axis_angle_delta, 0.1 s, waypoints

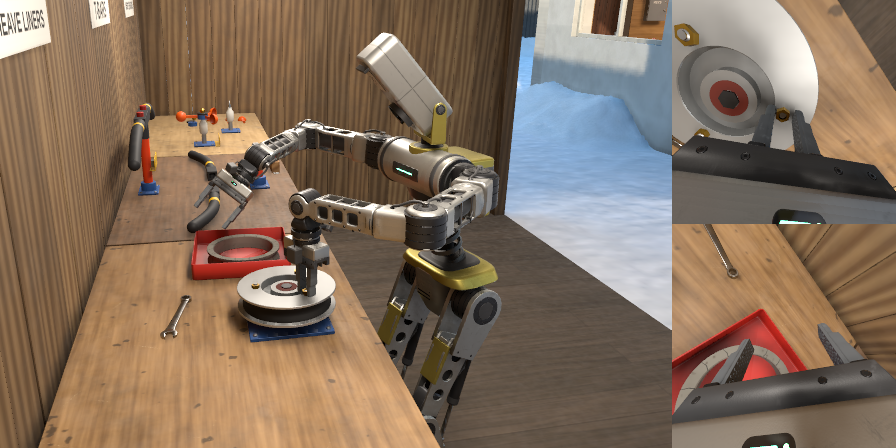R 541 -330 170, 71 5 -71, 58 -61 54, 90. L 456 122 110, 0 0 -100, -25 97 0, 25. Base. Camera 1026 1362 753, -44 -84 -33, -89 46 0

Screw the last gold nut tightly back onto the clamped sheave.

right position: 0.0 0.0 0.0
left position: 0.0 0.0 0.0; rotation: 0.00 0.01 1.00 48.7
base: 0.0 0.0 0.0
